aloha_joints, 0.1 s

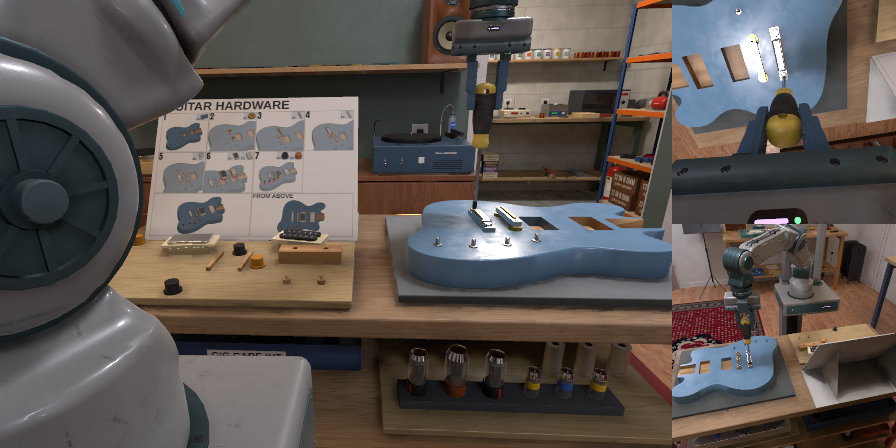R joints 24 49 -26 49 20 86 143, 602 -349 1115, 1 0 -100, 11 99 0, 31. Torso joints 546. Camera -96 -152 1134, 95 7 -31, 7 -100 -2
[0.419, 0.856, -0.455, 0.851, 0.355, 1.497, 2.494, 0.28, 0.546]

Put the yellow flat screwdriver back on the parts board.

[0.421, 0.861, -0.454, 0.842, 0.353, 1.503, 2.489, 0.20, 0.546]
